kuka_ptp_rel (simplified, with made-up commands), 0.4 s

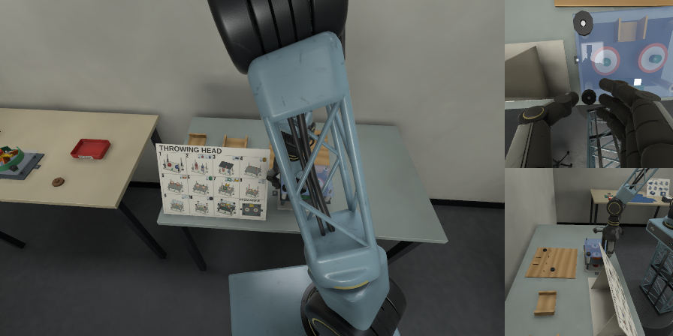R joints -39 28 -44 137 42 29 69, 495 8 972, 0 0 -100, -31 -95 0, 35, tips 0 -30 176, 30 26 178, 0 28 179, -30 26 178. Torso joints 570. Base. Camera 15 194 1714, 61 -8 -79, -12 -99 0

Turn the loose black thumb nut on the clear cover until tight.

PTP_REL {A1 4.30, A2 -1.88, A3 5.27, A4 0.05, A5 -5.37, A6 -1.82, A7 -15.82}
GRIP(33.6)
SET_ring({ring_x 0.0, ring_y 1.1, ring_z 0.1})
